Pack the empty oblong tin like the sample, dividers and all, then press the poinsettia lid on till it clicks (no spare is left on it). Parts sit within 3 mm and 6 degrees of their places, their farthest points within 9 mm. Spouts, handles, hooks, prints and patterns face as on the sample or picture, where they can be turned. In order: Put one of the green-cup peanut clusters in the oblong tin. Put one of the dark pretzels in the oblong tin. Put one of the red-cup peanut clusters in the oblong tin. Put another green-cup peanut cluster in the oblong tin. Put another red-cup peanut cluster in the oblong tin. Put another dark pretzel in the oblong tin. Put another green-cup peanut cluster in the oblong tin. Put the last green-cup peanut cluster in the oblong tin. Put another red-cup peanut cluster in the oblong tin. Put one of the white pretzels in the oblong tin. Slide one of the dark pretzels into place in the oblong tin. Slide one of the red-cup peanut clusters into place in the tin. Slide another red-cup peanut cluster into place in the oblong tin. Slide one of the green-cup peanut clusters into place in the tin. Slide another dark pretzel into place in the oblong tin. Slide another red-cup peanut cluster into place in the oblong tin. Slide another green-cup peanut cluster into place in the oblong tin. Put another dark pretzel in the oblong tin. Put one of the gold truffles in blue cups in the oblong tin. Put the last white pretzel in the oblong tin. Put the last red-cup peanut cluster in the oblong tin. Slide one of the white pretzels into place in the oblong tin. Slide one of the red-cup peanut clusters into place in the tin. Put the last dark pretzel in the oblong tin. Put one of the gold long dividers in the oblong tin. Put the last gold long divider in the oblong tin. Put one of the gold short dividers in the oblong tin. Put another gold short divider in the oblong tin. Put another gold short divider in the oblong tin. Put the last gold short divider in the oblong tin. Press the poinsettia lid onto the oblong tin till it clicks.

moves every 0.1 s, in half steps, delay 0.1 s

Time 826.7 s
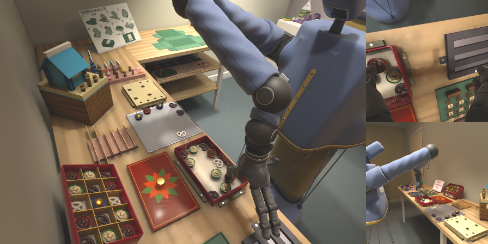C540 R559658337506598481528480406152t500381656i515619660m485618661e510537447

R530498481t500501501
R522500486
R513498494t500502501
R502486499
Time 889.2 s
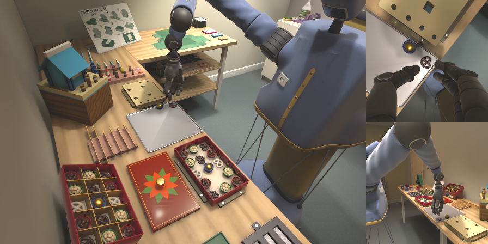C540 R496652479502600499548500588032t500472676i515527678m485526678e518535580

hold
R502498499t500501500i500498500m500499500
R502502496t500508498i500493498m500494499
R502516496500502500500t500502500i500498500m500499500
R502530496t500508497i500493498m500493498
R502540499t500499501i500500501m500500501
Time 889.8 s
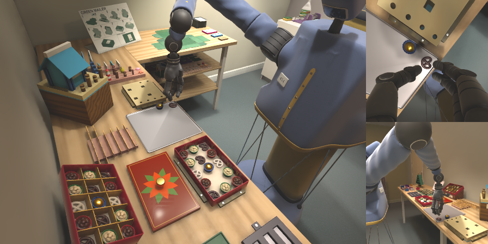C540 R496654478502600499548500588024t500476675i515523677m485523677e517535579

R502542499t500503500i500497500m500497500e487522499
R502530499t500496502i500502501m500503501
R503516498t500498501m500501500
hold
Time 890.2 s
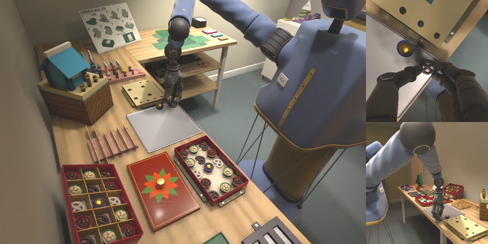C540 R496663478502600499549499587023t500477676i515521678m485522678e514539578

hold
hold
Rt500505500i500495500m500496500
R502498499
Rt500505500i500495500
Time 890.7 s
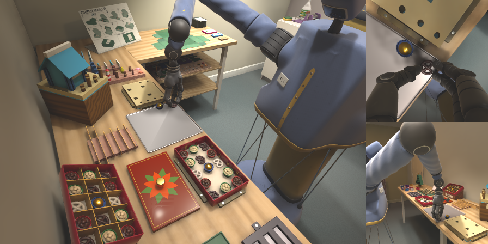C540 R496663478502600499549500587023t500476676i515522678m485522678e514540578

Rt500505500i500495500m500496500
Rt500505500i500495500m500496500
Rt500505500i500495500m500496500
Rt500502499i500498499m500499500
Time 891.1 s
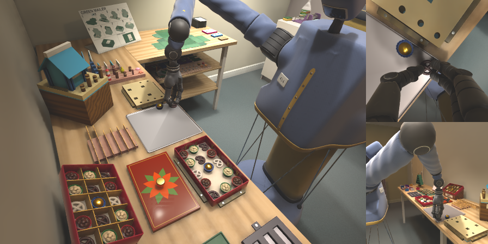C540 R496663478502600499549500587013t500482677i515517679m485518678e514540578

Rt500504498i500496498m500498499
hold
R502496499
R502490499
R503478498
R503460498
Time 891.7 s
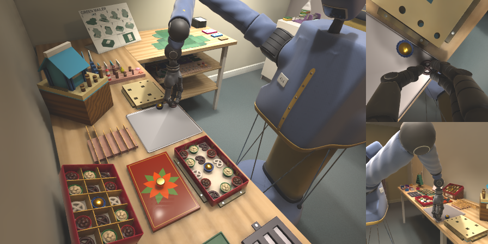C540 R496663478502600499549500587013t500482677i515517679m485518678e514539578

R503436498
R507434486501490502500e515466497
R517452463501476502500e500464471
R528478429500456500500e482468438
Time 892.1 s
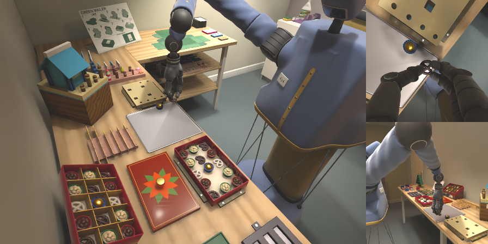C540 R496652477501600499547500589013t500482677i515517679m485518678e517534579

R539494399500436500500e467470407
R546500380500422500500e460470386
R552502374500416500500e460472376
R552502374500414500500e465478375
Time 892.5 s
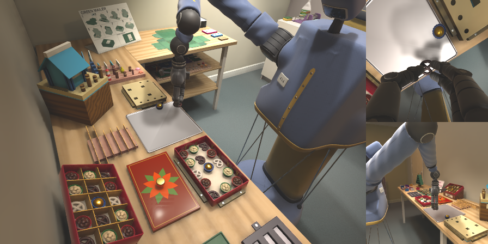C540 R502650462501600500514500599013t500482677i515517679m485518678e511526560

R552500374498416501500e473480373
R551500372497416499500e480482370
R551502372499416498500
R552502374500416500500
